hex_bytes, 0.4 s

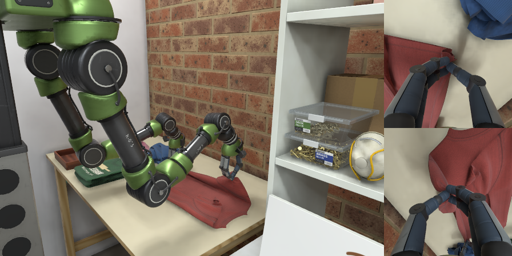R 152 482 1028, 0 100 0, -88 0 -48, 0, tips 0 -6 145, 12 5 146, -12 5 147. L -74 544 1295, 0 100 0, 66 0 75, 0, tips 0 5 146, 12 -5 146, -12 -5 146. Base. Camera 587, 0 27 96, 100 0 0

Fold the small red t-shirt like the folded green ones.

83B907845800800800FFF80080080080080080080080080080D7A98047F57FA80EFFF800800800800800800800800800800800800
